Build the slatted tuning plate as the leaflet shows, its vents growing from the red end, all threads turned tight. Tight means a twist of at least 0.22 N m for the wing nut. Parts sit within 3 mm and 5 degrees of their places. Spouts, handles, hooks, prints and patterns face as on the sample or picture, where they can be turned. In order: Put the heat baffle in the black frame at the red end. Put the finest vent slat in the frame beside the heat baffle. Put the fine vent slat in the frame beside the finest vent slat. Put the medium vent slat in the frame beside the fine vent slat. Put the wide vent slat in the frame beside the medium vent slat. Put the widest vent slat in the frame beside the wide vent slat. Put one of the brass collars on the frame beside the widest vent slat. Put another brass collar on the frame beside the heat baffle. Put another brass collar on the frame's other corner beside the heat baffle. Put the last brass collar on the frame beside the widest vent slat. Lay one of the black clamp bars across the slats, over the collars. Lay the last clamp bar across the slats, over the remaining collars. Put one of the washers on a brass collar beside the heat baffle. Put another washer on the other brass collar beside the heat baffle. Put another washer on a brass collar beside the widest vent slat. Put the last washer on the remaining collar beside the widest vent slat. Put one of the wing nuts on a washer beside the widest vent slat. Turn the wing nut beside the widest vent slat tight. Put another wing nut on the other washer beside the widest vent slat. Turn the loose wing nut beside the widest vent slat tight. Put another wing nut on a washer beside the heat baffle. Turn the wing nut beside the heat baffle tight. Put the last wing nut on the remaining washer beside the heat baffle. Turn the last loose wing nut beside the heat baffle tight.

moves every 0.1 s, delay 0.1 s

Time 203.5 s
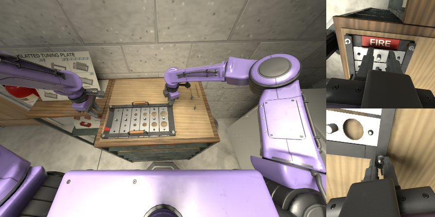C558 R509647353500600500464500593015e570553309 L409630324500600499503501600028e418511271 E500558

R500508500
R500506500
hold
hold
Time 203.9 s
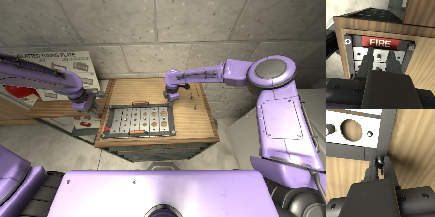C558 R509649353500600500464500593015e569555310 L409630324500600499503501600028e418511271 E500558

R500501500500522500500
R500501500500544500500e492490498
R500501500500562500500
R500501500500561500521
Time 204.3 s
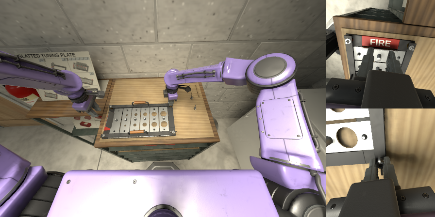C558 R509649354500600500504500600015e567552310 L409630324500600499503500600028e418511271 E500558

R500501500500543500500
R500501500500522500500
hold
R500499500
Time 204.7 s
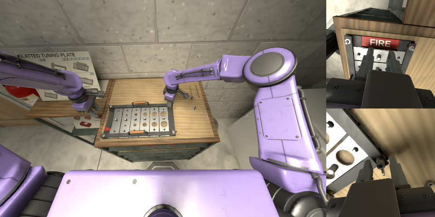C558 R509649353500600500542500591036e563549308 L409630324500600499503501600028e418511271 E500558

R500495500
R502491498500498500500
R509490491500495500500
R517493482500491500500e523489493
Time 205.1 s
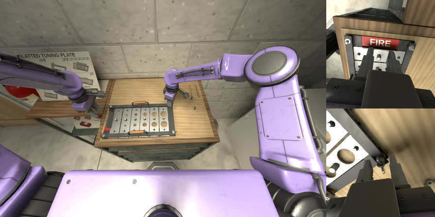C558 R510647352500600500540500592036e565547308 L409630324500600499503501600028e418511271 E500558

R516497476500488500500
R507499475500487500500
R492500480500487500500
R480500485500487500500
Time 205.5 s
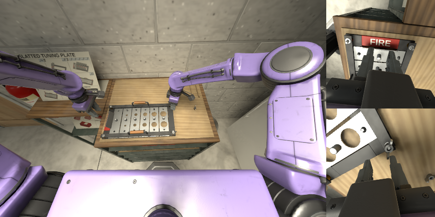C558 R513647345500600500526500597037e570544306 L408630324500600499503501600028e418511271 E500558

R471500494500487500500
R469500503499486500500
R475500513499487500500
R485501520500487500500
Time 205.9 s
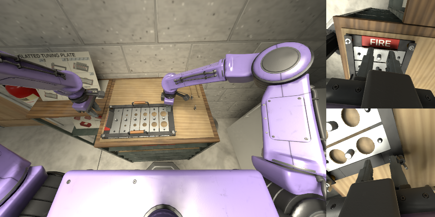C558 R504647345500600500510500600036e564546308 L409630324500600500503500600028e418511272 E500558

R501501522500487500500e504516505
R514501521500487501500
R528500516500487501500
R534500509501487500500
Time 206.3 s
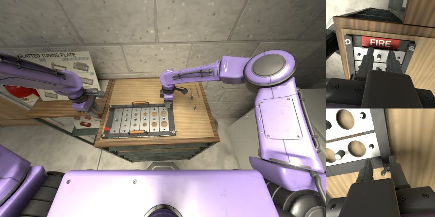C558 R505647351500600499496501600036e565551309 L409630324500600499503500600028e418511271 E500558

R536500499501487500500
R530500490501487500500
R517500482500487500500
R504500478500487499500
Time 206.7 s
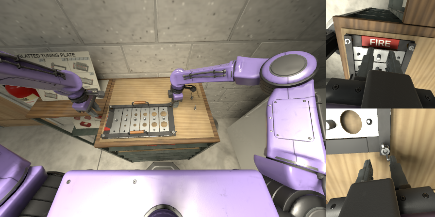C558 R517647350499600501478499598037e576550307 L409630324500600499503501600028e418511271 E500558

R489501477499487499500
R478500481500487500500e491502503
R471500490500487500500e485506506
R470500498500486500500
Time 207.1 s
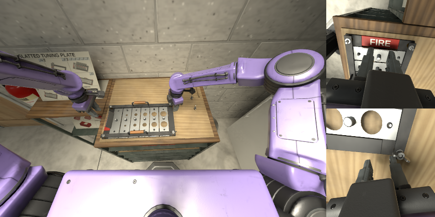C558 R511647343500600500463500593036e574550307 L409630324500600499503501600028e418511271 E500558

R479500511500487500500
R489501519500487500500
R504500525500487500500
R516500527500487500500
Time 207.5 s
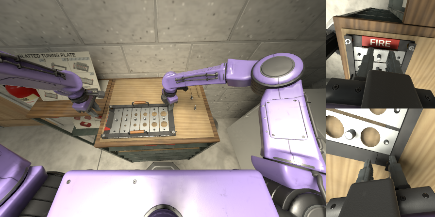C558 R506647347500600500450500587036e570553309 L409630324500600500503500600028e418511272 E500558

R527500524500487501500
R532500517500487500500
R530501504500487500500e526506495
R524501492500487500500e524502494
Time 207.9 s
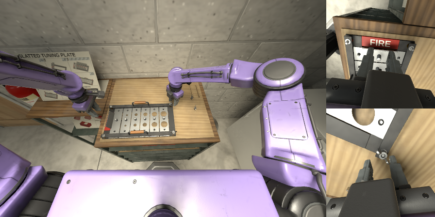C558 R515647354500600500436500577036e575556309 L409630324500600499503501600028e418511271 E500558

R512500482500487500500e519499494
R502500475500487500500e512495495
R489500473500487500500e502496498
R480500477500487500500e495498501
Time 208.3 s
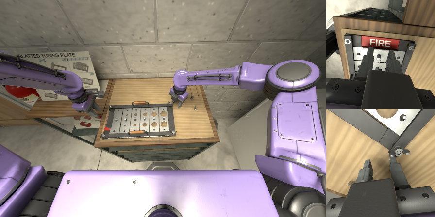C558 R518647348500600500424500565036e582556307 L409630324500600499503501600028e418511271 E500558

R475500486500487500500
R476500498500487500500
R482500513500487500500
R490500524500487500500
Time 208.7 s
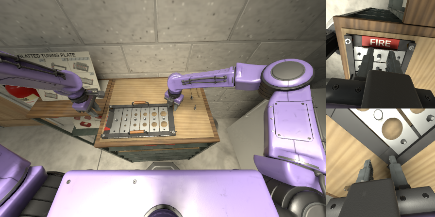C558 R510647345500600500414500552035e577557309 L409630324500600499503500600028e418511271 E500558

R501500532500487500500
R511500533500487500500
R520500529500487500500
R525501519500487500500e515510498
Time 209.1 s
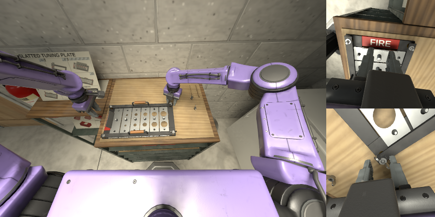C558 R513647356500600500407500537036e575561310 L409630324500600499503501600028e419511271 E500558

R524500504501487500500
R520500491501487500500
R513500478501487500500
R504500471500487500500
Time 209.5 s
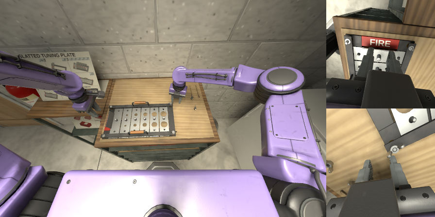C558 R519648355500600500402500521036e582562308 L409630324500600499503501600028e418511271 E500558

R493500470500487500500
R485500475499487500500
R480500488499487500500e490503504
R478500502499487500500e484508507
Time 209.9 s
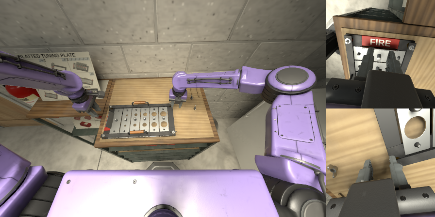C558 R516647347500600500400500506036e583560308 L409630324500600500503500600028e418511272 E500558

R480501517500487500500e479512509
R484500528500487500500e480514508
R493500534500487500500
R501499534500488500500
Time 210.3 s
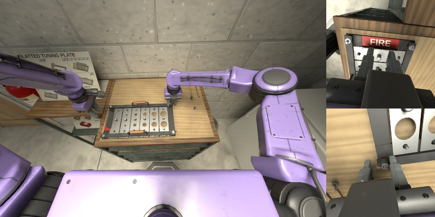C558 R510648354500600500401500489036e576565311 L409630324500600500503500600028e418511272 E500558

R503501520500491500500
R501501503
R497500486
R495499479
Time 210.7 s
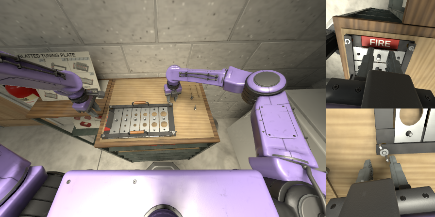C558 R510648357500600499402500481036e575566311 L409630324500600499503501600028e418511271 E500558

R495499483
hold
hold
R500500500500500501464
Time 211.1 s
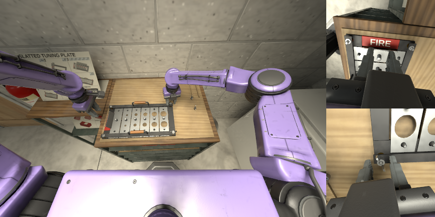C558 R509648353500600500402500481036e576565311 L409630324500600499503501600028e418511271 E500558

hold
hold
hold
hold
